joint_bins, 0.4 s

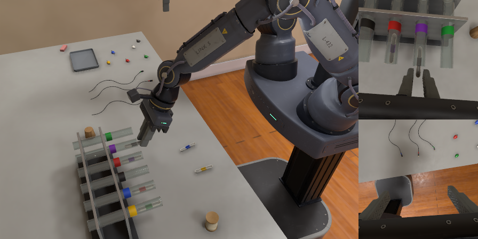R joints -2 11 -13 84 -17 82 -9, 431 -360 326, 0 0 -100, 0 -100 0, 110. L joints -28 55 -14 87 -41 27 56, 604 52 94, 44 3 -90, 7 -100 0, 17. Torso joints 532. Camera 686 644 696, -23 -71 -66, -95 30 1

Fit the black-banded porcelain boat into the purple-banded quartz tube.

128 128 128 128 128 128 128 255 119 125 120 142 125 120 138 39 128
